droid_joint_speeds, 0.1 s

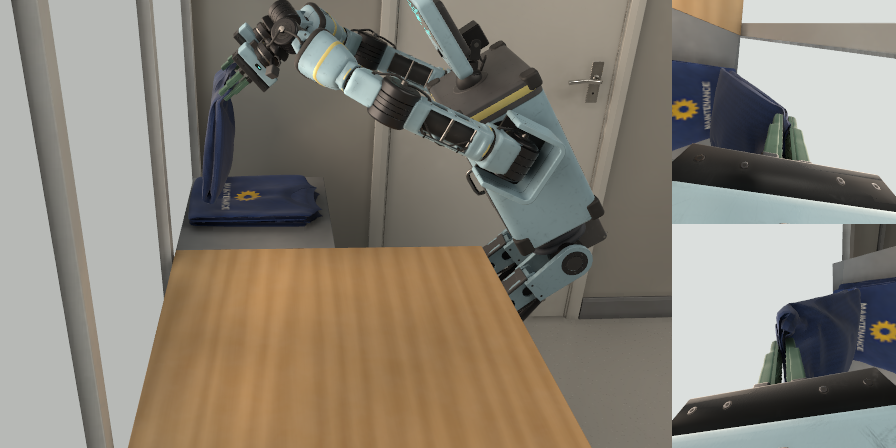R joints 145 7 -83 42 -108 71 -57, 784 -108 364, 75 4 -66, -66 -4 -75, 7. L joints 148 11 -90 50 73 -74 134, 770 129 365, 75 5 -66, 66 4 75, 6. Torso joints 321. Base. Camera 610 1840 874, -6 -89 -45, -100 5 3

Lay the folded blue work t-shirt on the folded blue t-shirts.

[-0.10, -0.09, -0.03, -0.22, -0.09, -0.23, -0.04, 0.94, -0.12, -0.15, -0.02, -0.28, -0.13, 0.23, -0.05, 0.96, 0.000, 0.000, 0.000, 0.00]
